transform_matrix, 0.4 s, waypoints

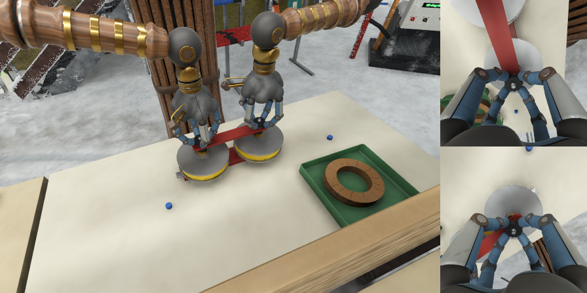R 530 -101 148, 0 0 -100, -100 -5 0, 34, tips 0 -27 178, 28 0 178, 0 27 178, -27 0 177. L 531 108 147, 0 1 -100, -87 -49 0, 34, tips 0 27 178, 27 -1 178, -1 -27 178, -27 1 178. Base. Camera 1025 -192 627, -66 21 -73, 36 93 -6
right matrix: 0.050 -0.999 0.001 0.530 -0.999 -0.050 0.001 -0.101 -0.001 -0.001 -1.000 0.148; gripper: 0.034; thumb: 0.000 -0.027 0.178; index: 0.028 0.000 0.178; middle: 0.000 0.027 0.178; ring: -0.027 0.000 0.177
left matrix: 0.493 -0.870 -0.001 0.531 -0.870 -0.493 0.005 0.108 -0.005 -0.002 -1.000 0.147; gripper: 0.034; thumb: 0.000 0.027 0.178; index: 0.027 -0.001 0.178; middle: -0.001 -0.027 0.178; ring: -0.027 0.001 0.178
base: 0.000 0.000 0.000

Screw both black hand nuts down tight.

right matrix: -0.658 -0.753 0.002 0.530 -0.753 0.658 0.000 -0.101 -0.001 -0.001 -1.000 0.149; gripper: 0.020; thumb: 0.000 -0.017 0.173; index: 0.012 0.000 0.170; middle: 0.000 0.012 0.171; ring: -0.013 0.000 0.170
left matrix: -0.242 -0.970 0.002 0.532 -0.970 0.242 0.003 0.108 -0.004 -0.002 -1.000 0.149; gripper: 0.020; thumb: 0.000 0.015 0.172; index: 0.013 0.000 0.170; middle: 0.001 -0.012 0.170; ring: -0.012 0.000 0.170
